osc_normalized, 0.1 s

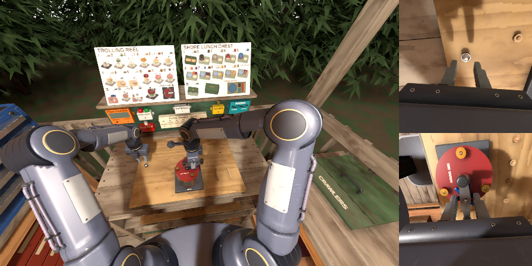R 417 -27 163, 0 0 -100, 100 0 0, 31. L 530 250 75, 0 0 -100, -17 -99 0, 32. Base. Camera 54 -10 723, 71 -10 -70, -14 -99 0

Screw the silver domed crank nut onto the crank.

[0.002, -0.004, 0.013, 0.000, 0.000, 0.000, 0.35, -0.002, -0.002, -0.011, 0.000, 0.000, 0.000, 0.42, 0.000, 0.000, 0.000]
